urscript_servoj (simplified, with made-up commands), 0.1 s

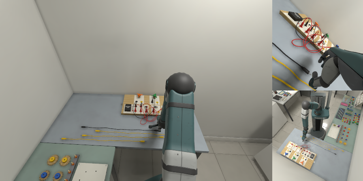R joints 30 47 124 -27 -4, 485 -230 49, -2 -4 -100, 89 -45 0, 22, tips 17 21 107, 17 72 108, 6 44 74. Torso joints 710. Base. Camera 19 141 873, 72 -29 -63, -37 -93 0
servoj([0.5231, 0.8120, 2.1580, -0.4781, -0.0699])
rq_move(196)
set_thumb([0.017, 0.021, 0.107])
set_index([0.017, 0.072, 0.108])
set_middle([0.006, 0.044, 0.074])
set_torso([0.710])
set_base([0.000, 0.000, 0.0000])

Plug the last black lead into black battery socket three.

servoj([0.5108, 0.8404, 2.1538, -0.5020, -0.0670])
rq_move(216)
set_thumb([0.018, 0.026, 0.107])
set_index([0.018, 0.067, 0.108])
set_base([0.000, 0.000, 0.0003])
